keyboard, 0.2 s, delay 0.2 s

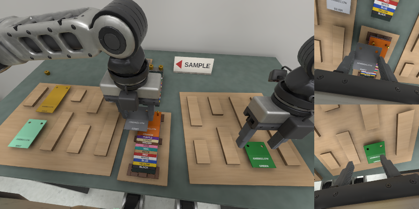R 237 308 130, -1 98 -18, 100 1 -3, 66. L -50 292 198, 0 100 0, 99 0 -10, 57. Base. Head 6 52. Camera 374, 0 78 62, 100 0 0

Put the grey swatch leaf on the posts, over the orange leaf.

R> d4 f2 s1 L> d4 f1 s2 x5
